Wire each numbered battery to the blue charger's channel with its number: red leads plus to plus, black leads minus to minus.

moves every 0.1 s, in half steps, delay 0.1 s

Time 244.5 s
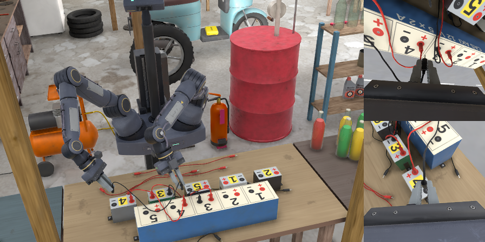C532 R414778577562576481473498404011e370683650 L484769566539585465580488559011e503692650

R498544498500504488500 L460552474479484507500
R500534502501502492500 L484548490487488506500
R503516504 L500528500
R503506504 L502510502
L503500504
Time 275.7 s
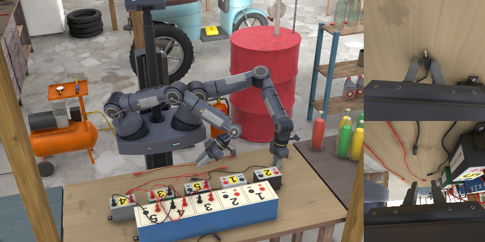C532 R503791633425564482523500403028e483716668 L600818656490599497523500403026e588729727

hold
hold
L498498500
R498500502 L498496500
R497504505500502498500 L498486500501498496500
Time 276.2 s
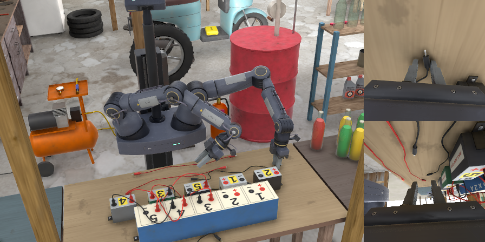C532 R503791633426564482523500403028e483715668 L600818655490599497523500403026e588729727

R493510505500506498500 L500476502502498490500
R491516505502508498500 L502474502505496479500
R489520508501508496500 L503478504510492472500
R489524510501510494500 L504482501511490468500e492464473
R487528510499512494500 L504482501511492466500e493470469
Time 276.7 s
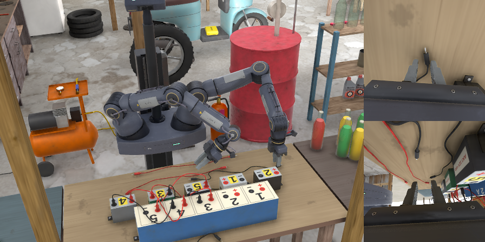C532 R502795634426566487518500402028e482716667 L601813655506600502527501404026e587721725

R487532510499514496500 L504482501511492466500
R487532510501514496500 L504480501511490466503
R489534508501514494500 L504482501511490468500
R489532508501514494500 L504482499511492468500
R491526507499510496500 L502486500511492468500
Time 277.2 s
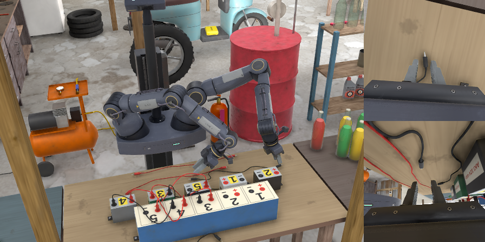C532 R499804636428569496505500400028e482718664 L603809655534593514535501406027e585713715

R495522507499508496500 L502492498511492468500e499508454
R497518505 L500504500508494474500
R498514500 L500514502505496483500
R498508500 L500510502
hold
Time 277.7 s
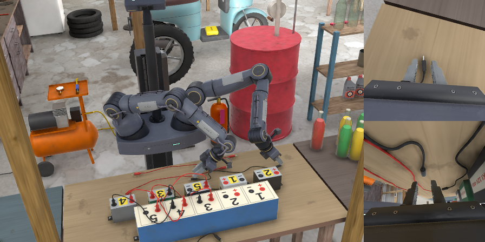C532 R498809636429571499501500400028e482720662 L604810655553582523540500408029e584715705

L498498502
hold
R498500502 L498500502500498500500
R496512503 L496510501500492500500
R496524503 L494520499500488500500
R496528501 L494524499500488500500
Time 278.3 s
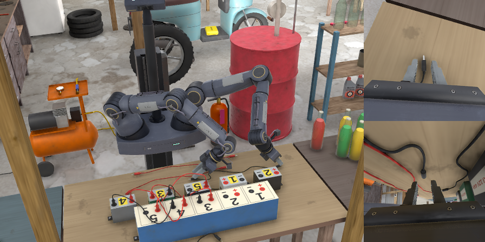C532 R498811637429571499501500400028e482721662 L604811655552582525543500410029e585717703

R498522500500502500472 L496522499500490500471
R498516502 L496518501
R498512502 L498512502
L498504502
L498500502498498500500
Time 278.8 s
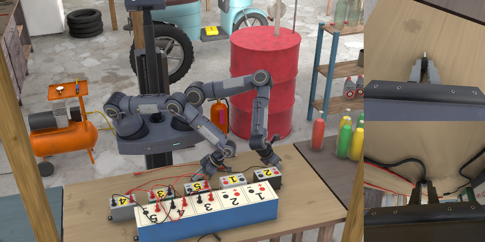C532 R498816637429571500500500400011e483726661 L603817655550582528548500413012e585721700

hold
L498500500500500500500
hold
hold
R506484499501500496500 L491476495496498503500e500492510
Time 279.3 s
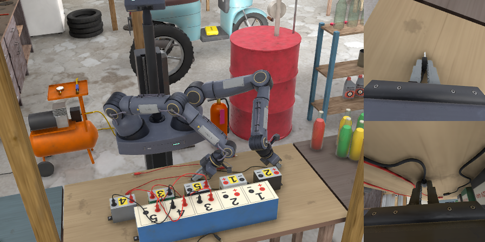C532 R498816637429571500500500400011e483726661 L603817655550582528549500413011e585721700

R514466496500500490500 L484452486493498507500
R523454490499500478500 L476434475486496514500
R530456487497500470500 L470430462479492521500
R538458482498502464500 L466428453474490526500e492468530
R541462479498502464500 L466430449474490528500e496480529
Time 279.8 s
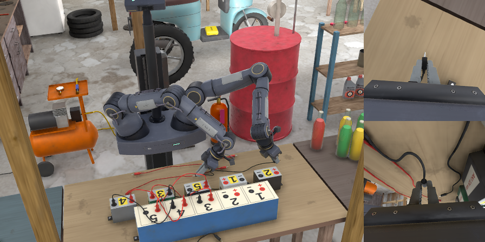C532 R504807634442582500500499400011e480716661 L598803648539590520553496415011e584714704

R543464477498502462500 L465430447474492526500e497486523
R543464477498502462500 L465430445474492526500
R543466475498502464500 L463432447474492526500
R545466477498500464500 L463430447474490526500
R547464477498500462500 L465430445474490526500
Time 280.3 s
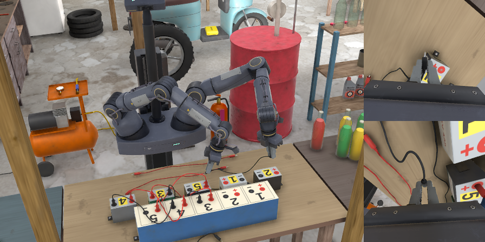C532 R516798628472596499497498400011e471703657 L589785634514599499562490422011e582709710

R547462477498502462500 L463428441474490528500e504508501
R547462475498502462500 L460434439474492528500e507516495
R545462475498502462500 L457440434474492526500e506518489
R545462477498502462500 L454448428474492526500
R545460477498502464500 L452458424474490526500
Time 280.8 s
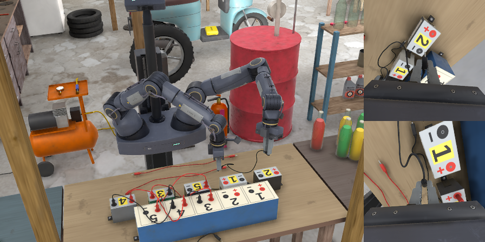C532 R529789621506600498495498400011e463695653 L579768617491597476570489430011e583710710

R545460477498502464500 L451470421474490526500
R547460475498502462500 L451478417474490528500
R547462475498500462500 L448488415474492528500e510550462
R547468475498502464500 L451498419474492526500e511556464
R548484472498502462500 L451512421472490527500e509560468
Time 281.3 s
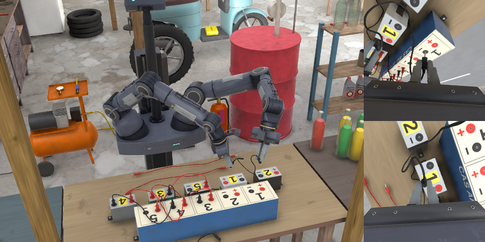C532 R542779614538592497494499400011e455692647 L567762595471584454578493438011e585718702

R547504475498502462500 L456524426472490527500e508566474
R534528483498502462500 L465546443474490526500e512584486
R519540493498502464500 L476562461475490524500
R508542499498500472500 L487562482481492519500
R500538502497500480500 L493552495486496512500
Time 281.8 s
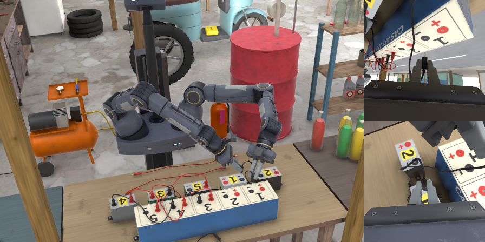C532 R551783609564577494492500400011e450699637 L559772580460564435584498446011e587737697

R498522502 L496530503493498505500
hold
L498498502500500500500
hold
hold
